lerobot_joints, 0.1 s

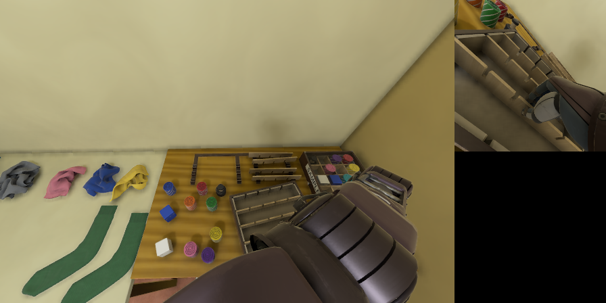R joints -2 69 -100 113 -49 -73 140, 110 -307 866, 2 -3 -100, 96 -29 3, 1, tips 13 33 104, 19 46 106, 5 46 105, -9 36 47, -18 35 43. Torso joints 867. Base. Camera 114 -43 1587, 54 -32 -78, -52 -85 0
{"j1.pos": -1.6, "j2.pos": 69.0, "j3.pos": -100.4, "j4.pos": 112.5, "j5.pos": -48.8, "j6.pos": -72.6, "j7.pos": 139.6, "grip.pos": 1, "thumb_x.pos": 12.8, "thumb_y.pos": 32.7, "thumb_z.pos": 104.2, "index_x.pos": 19.3, "index_y.pos": 46.2, "index_z.pos": 105.6, "middle_x.pos": 5.4, "middle_y.pos": 46.2, "middle_z.pos": 105.0, "ring_x.pos": -8.5, "ring_y.pos": 36.1, "ring_z.pos": 47.3, "little_x.pos": -18.2, "little_y.pos": 34.7, "little_z.pos": 43.3, "t1.pos": 866.6, "forward.pos": 0.0, "left.pos": 0.0, "turn_left.pos": 0.0}

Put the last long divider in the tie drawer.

{"j1.pos": -1.8, "j2.pos": 69.0, "j3.pos": -100.1, "j4.pos": 112.5, "j5.pos": -48.8, "j6.pos": -72.3, "j7.pos": 139.6, "grip.pos": 0, "thumb_x.pos": 13.3, "thumb_y.pos": 39.7, "thumb_z.pos": 101.7, "index_x.pos": 18.8, "index_y.pos": 42.1, "index_z.pos": 103.6, "middle_x.pos": 4.9, "middle_y.pos": 42.7, "middle_z.pos": 102.9, "ring_x.pos": -8.7, "ring_y.pos": 36.3, "ring_z.pos": 47.2, "little_x.pos": -17.9, "little_y.pos": 34.7, "little_z.pos": 43.3, "t1.pos": 866.1, "forward.pos": -0.2, "left.pos": 0.1, "turn_left.pos": 0.0}
